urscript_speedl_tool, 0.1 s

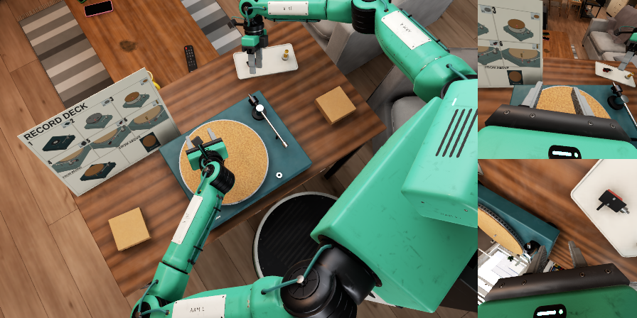R 65 1126 688, 8 79 -61, 44 52 74, 46. L -118 1047 395, -32 55 78, 93 0 38, 60. Base. Camera 1247, 0 96 29, 100 0 0

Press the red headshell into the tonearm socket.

speedl(in_tool([0.007, 0.086, -0.005, -0.17, 0.41, -0.53]), a=5) # right
rq_move(148) # right
speedl(in_tool([0.000, 0.000, 0.000, 0.00, 0.00, 0.00]), a=5) # left
rq_move(117) # left
set_base([0.000, 0.000, 0.00])
